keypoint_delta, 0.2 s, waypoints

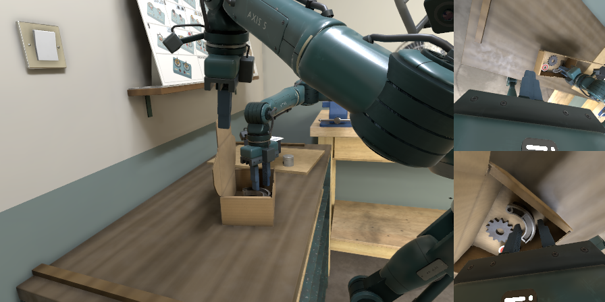R 79 321 803, 0 100 1, 77 -1 64, 34. L -10 82 519, -9 96 27, 18 -25 95, 0. Base. Camera 1165, -2 26 97, 100 7 0

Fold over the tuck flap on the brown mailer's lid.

R501448501 L500500500 B500500500
